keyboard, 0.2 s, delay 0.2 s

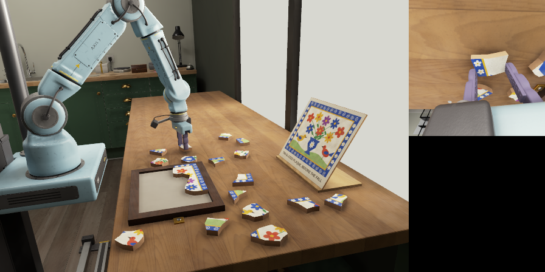R -110 367 1079, 0 100 0, 43 0 -90, 46. Base. Camera 397, -2 30 95, 100 5 0

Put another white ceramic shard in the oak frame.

> a1 r10 s52 e5 x10
